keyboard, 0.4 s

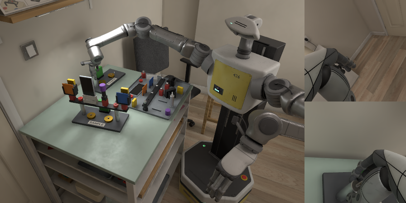R -394 774 1289, -1 100 -1, -41 1 91, 20, tips 15 31 134, 26 68 135, 6 68 134, -10 44 64. L 231 639 407, 0 100 0, 79 0 62, 104, tips 9 10 133, 25 -112 135, 6 -113 135, -11 -113 131. Base. Camera 872, 0 61 79, 100 0 0

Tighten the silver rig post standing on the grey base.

R> r1 q21 z5 thumb 0 -5 0 index 0 4 0 middle 0 4 0
